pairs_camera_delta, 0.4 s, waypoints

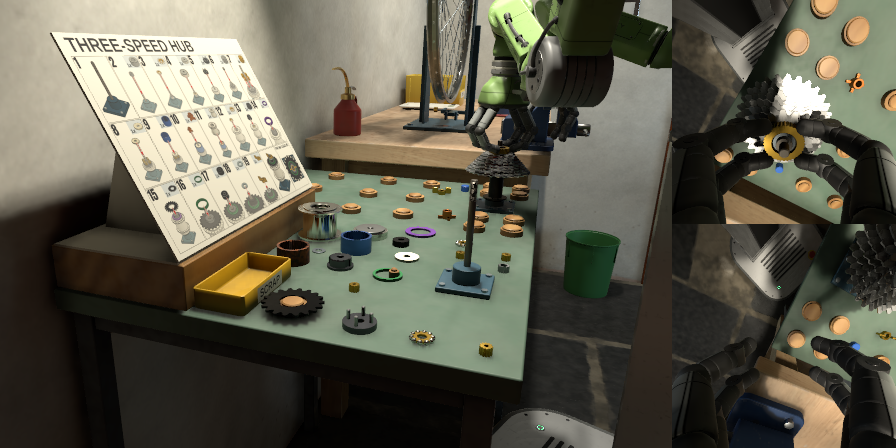R 454 -197 1228, -1 95 30, -99 3 -12, 56, tips 19 -36 147, 18 36 147, -18 36 146, -18 -36 146. L 326 -143 1121, -1 95 30, -97 6 -23, 21, tips 19 18 130, 18 -19 131, -18 -18 130, -18 18 130. Base. Camera 1111, 1 -95 -30

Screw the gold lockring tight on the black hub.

R: position x=+0 y=+0 z=+0 rotation rx=+0.1 ry=+0.0 rz=+0.0 grip=-1 thumb thumb_x=+0 thumb_y=+0 thumb_z=+0 index index_x=+0 index_y=+0 index_z=+0 middle middle_x=+0 middle_y=+0 middle_z=+0 ring ring_x=+0 ring_y=-1 ring_z=+0 | L: position x=+0 y=+0 z=-1 rotation rx=-0.6 ry=+50.0 rz=+15.7 grip=-15 thumb thumb_x=+0 thumb_y=-6 thumb_z=-4 index index_x=+0 index_y=+13 index_z=-7 middle middle_x=+0 middle_y=+12 middle_z=-7 ring ring_x=+0 ring_y=-12 ring_z=-7 | base forward=+0 left=+0 turn_left=+0.0
